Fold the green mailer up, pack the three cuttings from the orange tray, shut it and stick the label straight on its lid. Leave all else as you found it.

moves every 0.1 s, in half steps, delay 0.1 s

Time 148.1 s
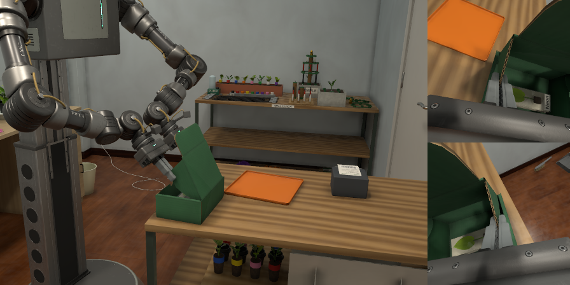C516 R471620542568568473461503408002e383558505 L487620589570568478473498404003e480549663

R493534498497488505500 L498534507505512503500
Re496500498
hold
hold
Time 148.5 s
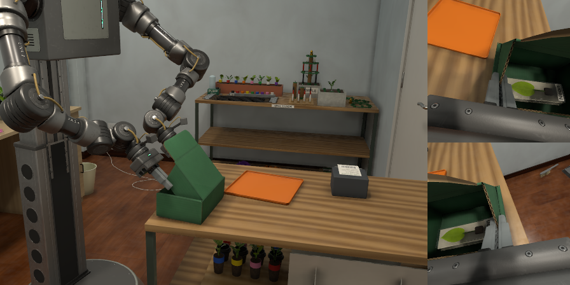C516 R469625542571566477469499405002e383557504 L486626591570566474464501407002e482545658

hold
R502502499500500500500
hold
hold
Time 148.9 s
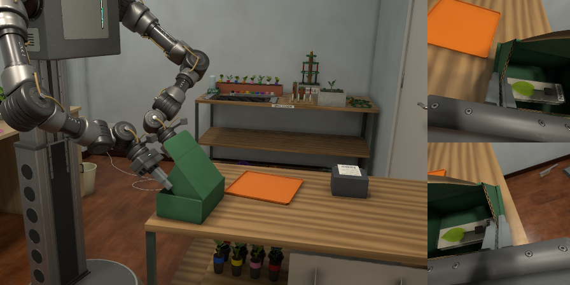C516 R469626542571566476469499405002e383557504 L486626591570566474464502407002e482545658

hold
hold
R503502500501500502518
hold
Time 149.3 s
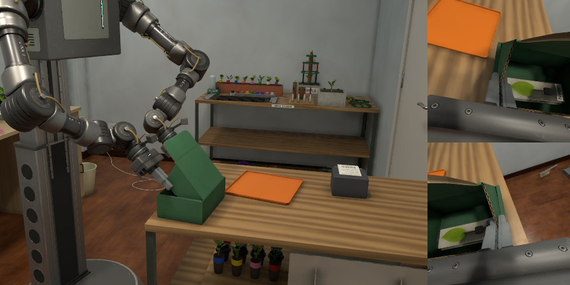C516 R469626541571566476469499405002e383557504 L487626591570567474464502407002e482545659

hold
hold
R498496501
R478470504502500503500
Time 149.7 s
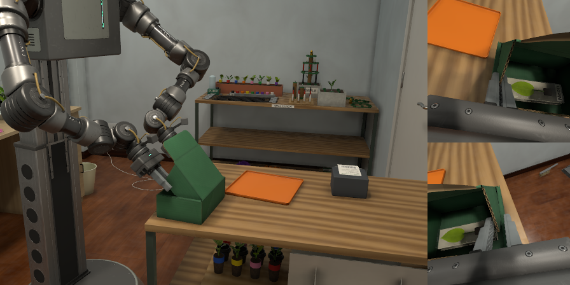C516 R469626542571567476469499405020e383557505 L487626591570567474464501407002e482545658

R458440505505500503500
R463416486510502503500e464466444
R484412464514502502500e450464443
R507412457520504500500e444474455
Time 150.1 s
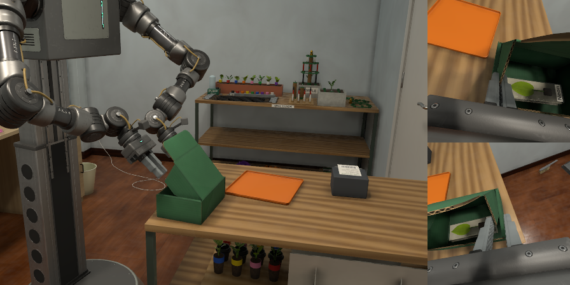C516 R463613540569569479468503405020e378553498 L487626591570567474464501407002e482545658

R517418464524506499500e455488472
R526422475529508498500e483494488
R534426486532510498500e512492496
R535440506536510500500
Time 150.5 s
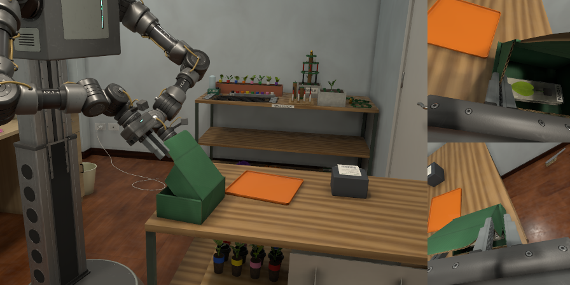C516 R466595534570571489464521409020e370550491 L487626591570567474464501407002e482545658

R535456531537510502500
R532474554537510502500
R531484575537510499500
R525494584537510499500
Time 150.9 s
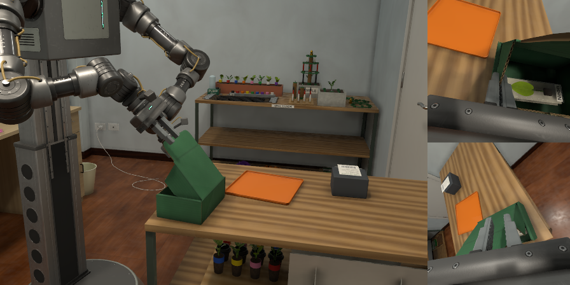C516 R473587541570572502458544421020e377549493 L487626591570567474464501407002e482545658

R521498588534510498500e528528542
R513506584526508500500e519528541
R498518572513504500500e505532539
R490522551 L500506500501502504520
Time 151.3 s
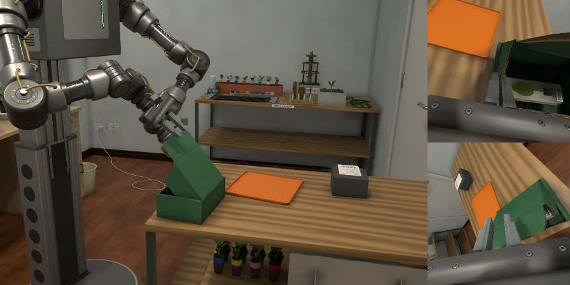C516 R477587558571570513453559435020e383555502 L487626591570567474464501407002e482545658

R491514525
R493508508 L488490504495506507500
R491508502 L468460515484514512500
R487510503 L468452528481514515500
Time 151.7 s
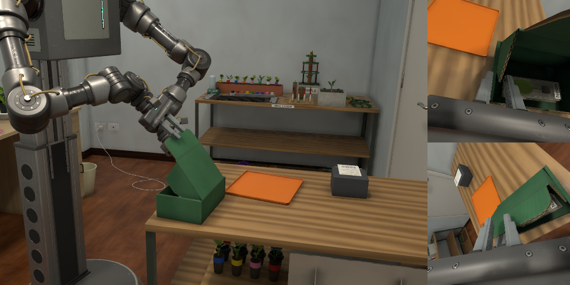C516 R475590563571569513453560435020e382559506 L485624591568568470462498408022e483544659

R488510504 L488472537484510512500
R490508503 L508494537489508509500e530436487
R493508501 L517502535492508506500e520456497
R493510501 L517504535493506508478e509502557
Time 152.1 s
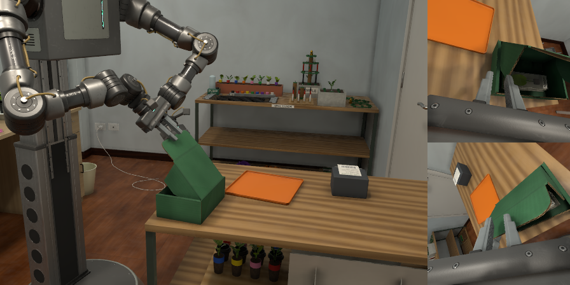C516 R473591564571569513453560435020e380560506 L483619598559569458455485412022e492528658

R479526509 L535504528491508515500e504524624
R461546515500500500500 L561504523489510521500e502514651
R449566520 L579504504488514527500e501494621
R451576518 L584508480489514531500e501488573
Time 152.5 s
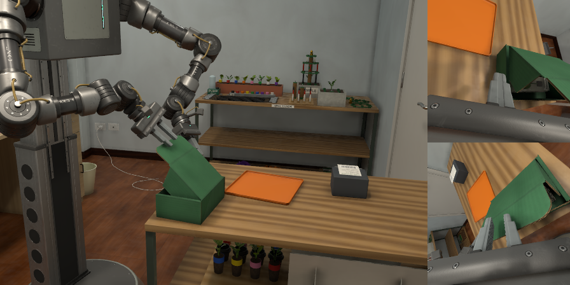C516 R469596565571570513453560435020e374562506 L490620603551572452453476415000e494529677

R457584511 L584510467492512535500
R467586506 L584510462494510535500
R480562503 L578510457494510535500
L569514448493512536500
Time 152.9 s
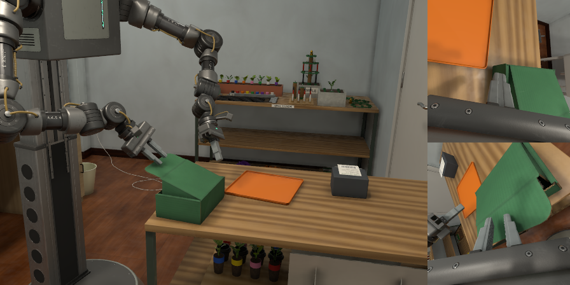C516 R459615569571569514453560435020e363568510 L509622597526578443454458422000e495526685

R509476498 L547520433493512531500
R523436494e531482481 L523524413494510525500e485526397
R539412488e549474475 L502528399493508521500e473534384
R546412481e561470480 L494530398494506518500
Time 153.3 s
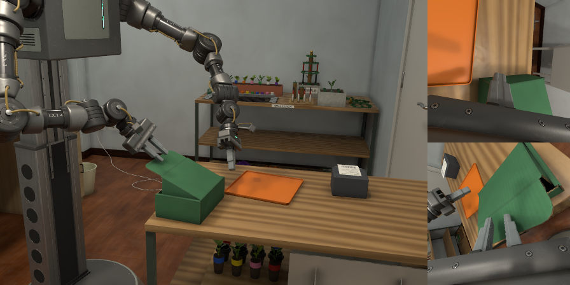C516 R461610569571569513454560435020e364567509 L518626584507578438458446427000e494529669

R555416480e570470486 L484536424496504511500
R559424481e577468491 L475540461
R530434499e562474497 L473538495
R486444524e541486503 L478524507
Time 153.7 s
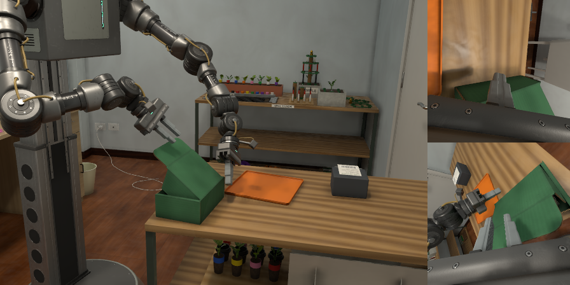C516 R473591564571569513454561435020e377561506 L514634568498577436460441430000e485537650

R463470550 L483510508
R466502570 L484502505
R473524585 L487500503
R477528587 L492500503
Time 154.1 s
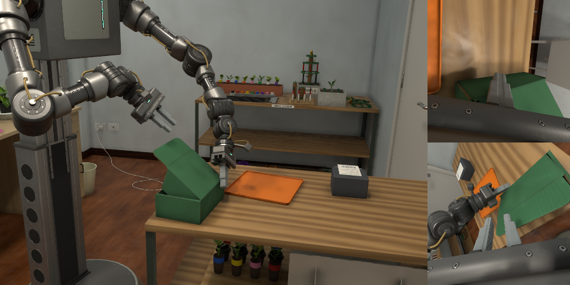C516 R467587575571569514454560435020e383562510 L510636569498577436460441430000e484539652

R481520563
R489508529 L497500502
R498502504
hold
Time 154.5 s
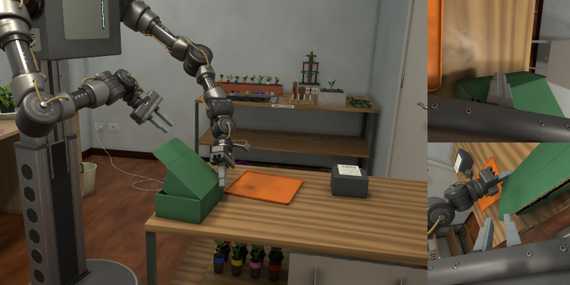C516 R464590586571570513453560435020e384564515 L509637570498577436460441430000e485539653

hold
R490524510 L500500500
R482550516
R489556506500502500500
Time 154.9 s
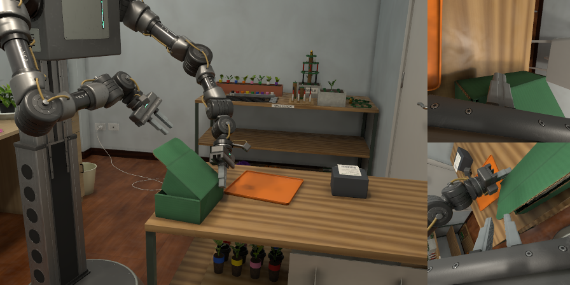C516 R463594587571569514453560435020e385562513 L509637570498577436460441430000e485539653

R511542494
R519530492e504498502
R518520494
R510518497
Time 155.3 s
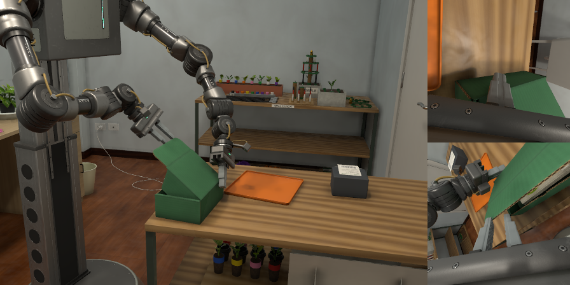C516 R464602587571569513453560436020e389559511 L510636570499577436460441430000e485539653

R506526495
R505536496
R506546495
R511554494
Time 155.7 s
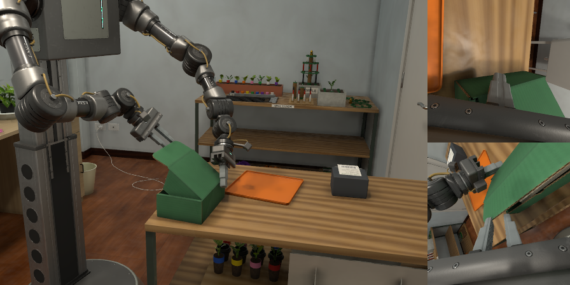C516 R464606587571569515454561435020e388559511 L510636570499576436460441430000e485539653

R517556492e503508513
R521550491e505506513
R525546490e505506513
R529540488e507506515
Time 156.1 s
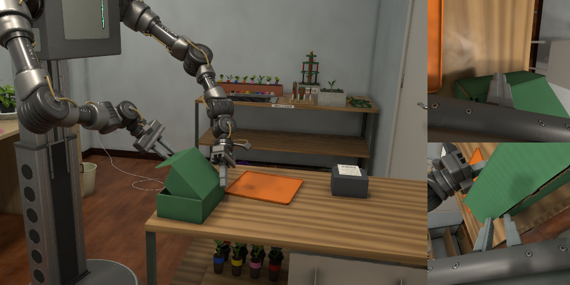C516 R466616586571569514453561435020e388561513 L510636570499577436460441430000e485539653

R531536488e508504514
R534528488e511500511
R536520487
R528512491
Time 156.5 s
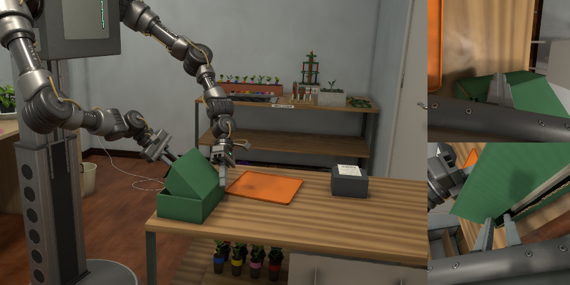C516 R473623584571569513453560435020e390562516 L510636570499577436460441430000e485539653

hold
hold
hold
L491486502
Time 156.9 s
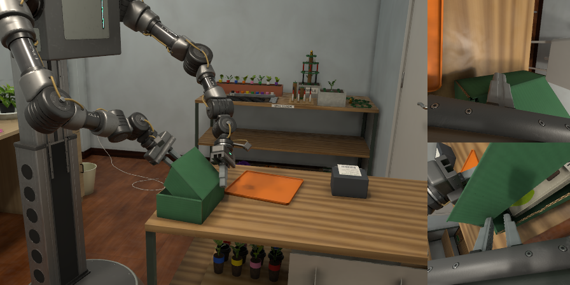C516 R475624583571569513453560436020e391562517 L510636570499577436460441430000e485539653

L485468504
L479452512
L469448519
L453444524
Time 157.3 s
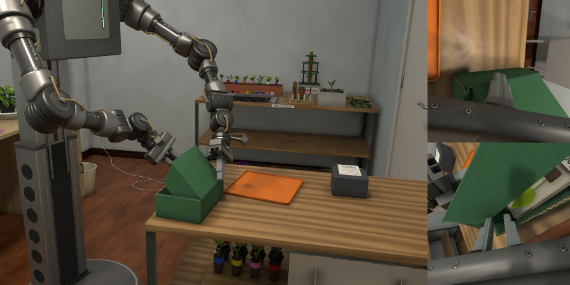C516 R475624583571569513453560436020e391562517 L507629572499577436460441430000e489534658

R500500500500500500480 L443440522e526458553
L436448522e521464547
R500502500 L438464521e513478536
R497514510 L453490514
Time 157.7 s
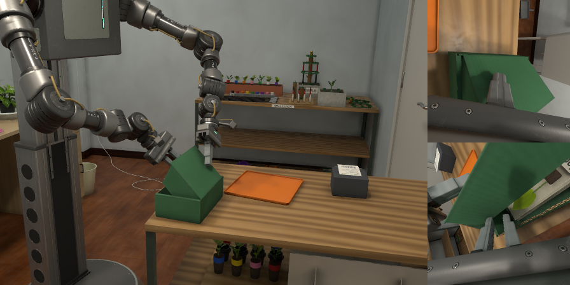C516 R475624583571569513453560436010e391561517 L496618576499577436460441430000e495526670

R494524518 L471510508
R494524518 L481522505
R496516511 L485524504
L487526503
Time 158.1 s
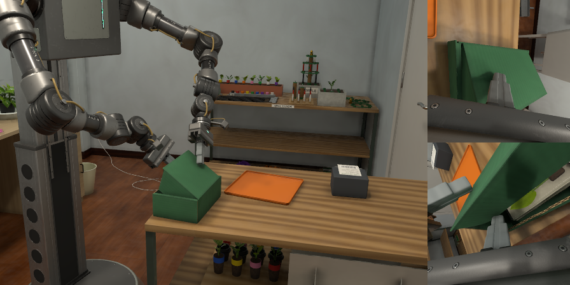C516 R474628585571570513453560435000e391563520 L490619578499577436460441430000e494527673

R501500502502498499500 L488528501
L491522502
L496516501501502502500
hold
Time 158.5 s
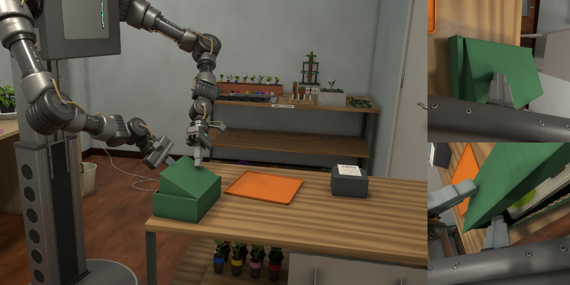C516 R473629586570570514453560435000e391564520 L488622579499576435460440430000e493530673

hold
hold
R473490508e491500492 L494516502
R446482509e478502482 L492522503
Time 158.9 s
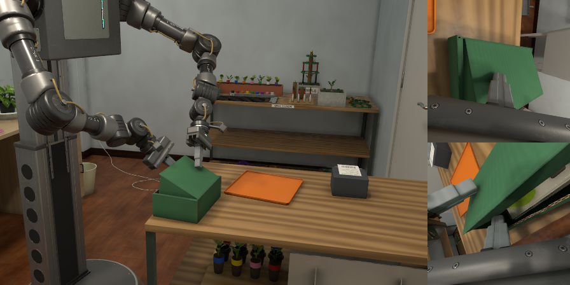C516 R473629586570570514453560435000e391564520 L488622578498576435460440431000e493530673

R431478478e463494456 L492528503
R436476438e453482430 L492528503
R442474413e445470416 L494530502
R446474405e442462416 L496532501
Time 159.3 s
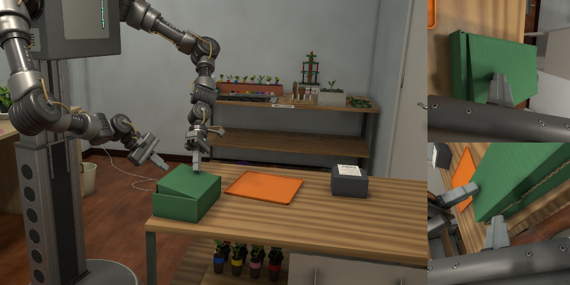C516 R460624579571569514453561435000e384562512 L487627579498576435460440431000e492533672

R447474404e439456419 L498530501
R452476413e442456429 L500524500
R468484446e461470457 L501522502
R488494479 L501520502
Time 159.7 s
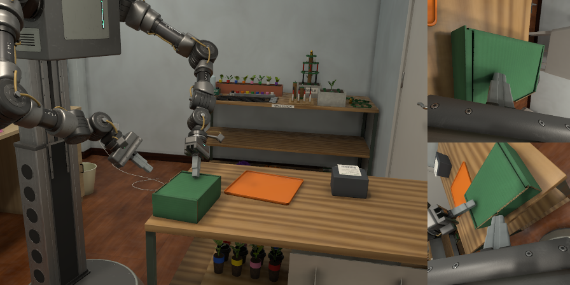C516 R449619561571569514454561435000e371554495 L486631579498576435460440431000e490536671

L501520502
hold
hold
R502502499 L501514502
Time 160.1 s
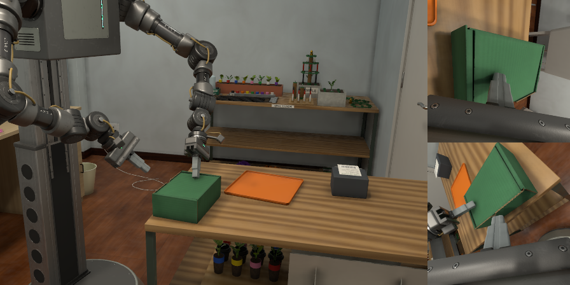C516 R449619560571569514454561435000e369552493 L486632579498576435460439431000e489537671

L500500500
L501480504
L504448515e524458521
L510424525e531442537
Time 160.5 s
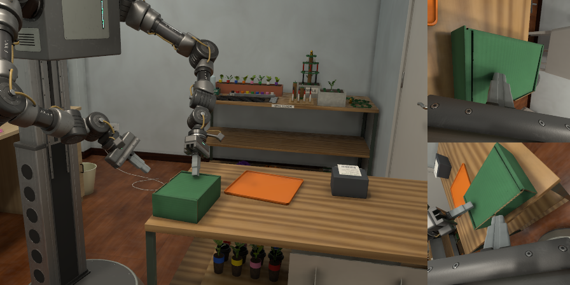C516 R449619560571569514454561436000e369552493 L486629580498577436460440430000e490535672

L506442521
L502476509
hold
hold
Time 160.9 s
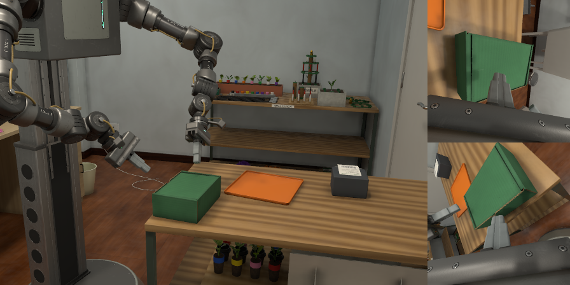C516 R449619560571569514454561435000e369552493 L487620583498577436460440430000e494527677

hold
hold
B503500495
B513500482
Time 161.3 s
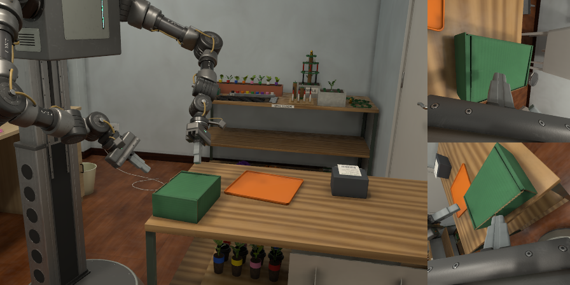C516 R449619560571569514454561435000e369552493 L488620583498577436460440430000e494527677

B526499463
L504504492 B536498448
R505506491 B541498441
B542498441
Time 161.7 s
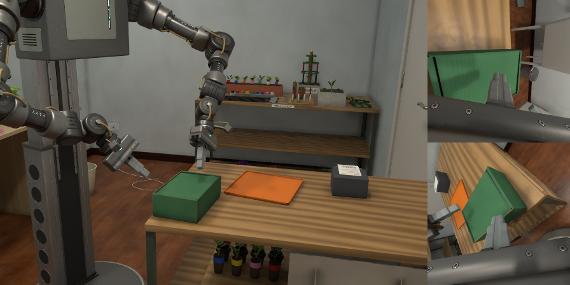C516 R450619545572569506446561441000e365552489 L491620563490576436452440436000e506527660

R497500500 B536498450
B525499464
B511500485
R498496507 L497496510
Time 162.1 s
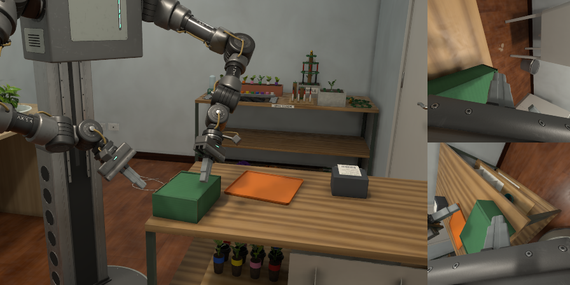C516 R451619526572569497439561449000e357552482 L494620539482577439444441442000e523527631

hold
hold
hold
hold
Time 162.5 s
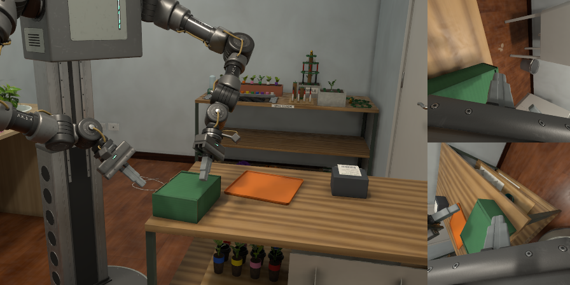C516 R450619528572569497440561448000e357552482 L493619542483576438444440442000e523527631

hold
hold
L500498503
hold
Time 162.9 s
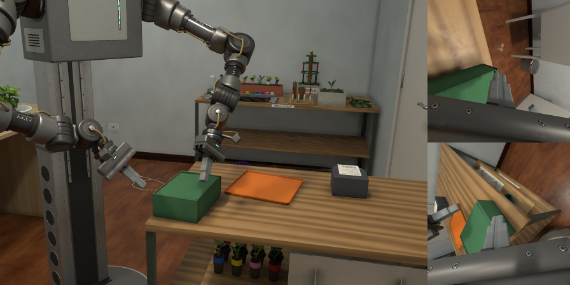C516 R451619528572569497440561449000e357552482 L494620541482577438444440442000e523527630

hold
R497492487488492501500 L533486522494504505530
R496484475478482504500 L567468549486508508500
R496478472474478505500 L587460566480510510500e526468589
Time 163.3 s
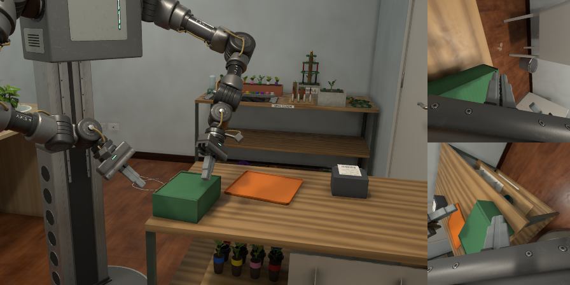C516 R450618525572569496441557443000e357552481 L498618543480575436445438445009e524527633

R497480477474478505500 L585460566481512512500
R493480472472478504500 L585460563481512512500
R494480469472478504500 L584460559483512511500
R494482469472478504500 L583462557483512511500
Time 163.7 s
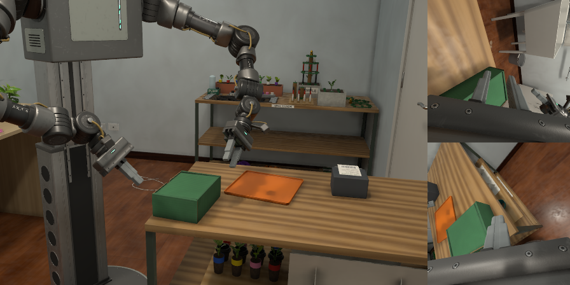C516 R449614520570571494450543425000e357546476 L516610557469563429446427458030e528521650

R494480469474478505500 L584460561481512512500
R495480471472478507500e506464478 L583462564481512512500
R496480472471478505500 L585462563480510510500
R496480472472478504500 L584462561480510510500
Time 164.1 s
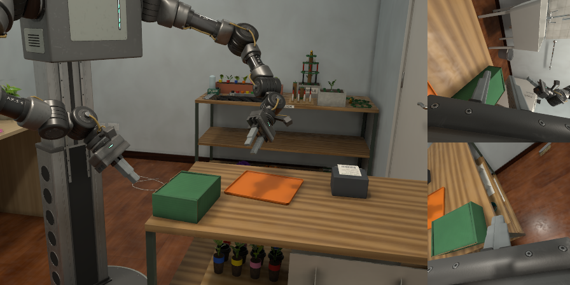C516 R448610514569572490462524411000e357539472 L533601570458551425449418473030e528519659

R495480471474478505500 L583462560483508511500
R494480469474478505500 L583460560483502511500
R493482472475480504500 L584460561483492508500
R496488482484488502500 L579466562485480507500
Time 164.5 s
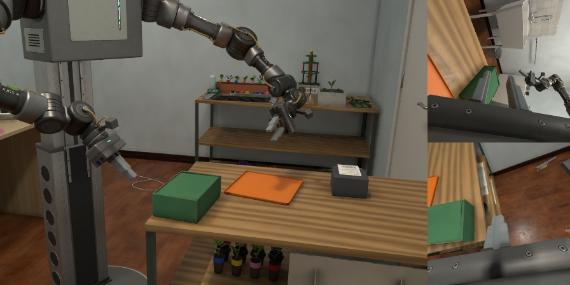C516 R447606508568572487477505403000e357533469 L551593583453538421455412485030e527523659

L578466561485470507500
L572470556487466505500
L564474549490462503500
L557478544492460503500
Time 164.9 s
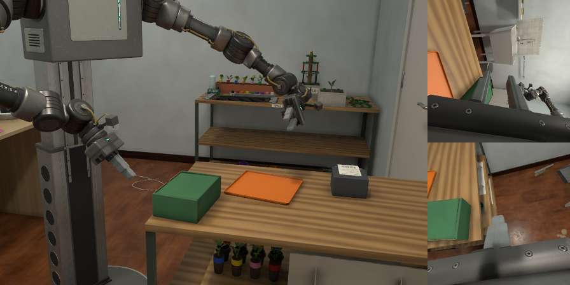C516 R447604506568572486480500402000e356532468 L567587595469528409461409485030e524527666

L553478542492460503500
L553478542492462503500
L555478544492460503500
L555480541492460503500
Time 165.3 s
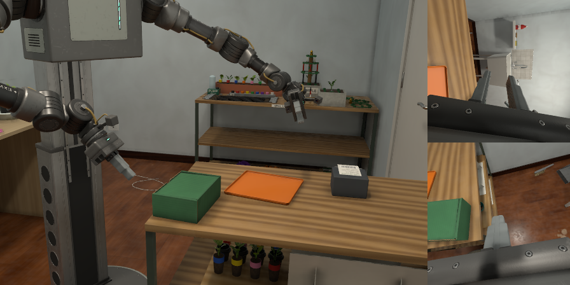C516 R447604506568572486480500402000e356532468 L579582604495523403468407480030e521528679

L554480539492462503500e479504542
L552478540492462503500e483502536
L552478540491460502500e482502535
L553480542491460502500
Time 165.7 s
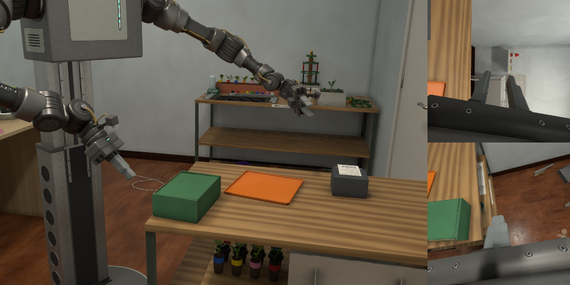C516 R447604506568572486480500402000e356532468 L590578612522518404477406477030e516528689

L553480542492460503500
L553478542492460503500
L555478541492462503500
L554480539492462503500
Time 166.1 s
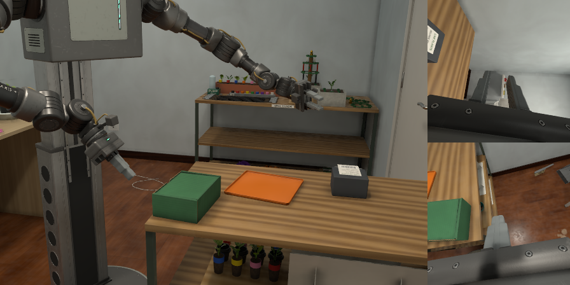C516 R447604506568572486480500402000e356532468 L601573621548514413486404477030e513529695

L555478541494460502500
L553480542494460502500
L549480540491464502500
L530488525494476502500
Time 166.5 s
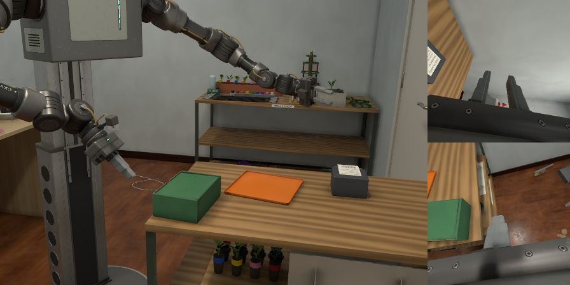C516 R447604506568572486480500402000e356532468 L612569629569511429494402479030e511529697

L512496509
hold
hold
hold
hold
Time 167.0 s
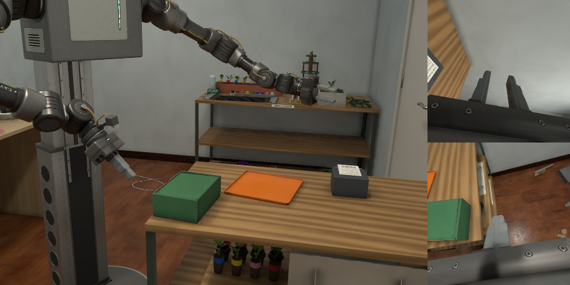C516 R447604506568572486480500402000e356532468 L615568632574510434496402480030e511529697

R500502500 L500502500
R500508500e504506499 L500508500e503506500
R500518500e503516498 L500518500e503516500
R500528500e502528499 L500528500e501528502
R500538500e500538500 L500538500e500538500
